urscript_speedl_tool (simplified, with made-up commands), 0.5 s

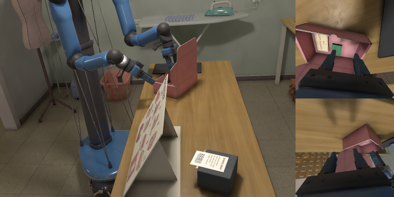R -44 617 1337, 73 67 12, -23 7 97, 52. L 93 643 1535, 21 97 -15, 60 0 80, 55. Base. Camera 749, -5 48 88, 100 10 0

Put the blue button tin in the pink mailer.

right: speedl(in_tool([0.000, 0.000, -0.001, 0.00, 0.00, 0.00]), a=5)
right: rq_move(115)
left: speedl(in_tool([0.088, 0.230, -0.050, 0.00, 0.04, 0.10]), a=5)
left: rq_move(39)
set_base([0.000, 0.000, 0.000])
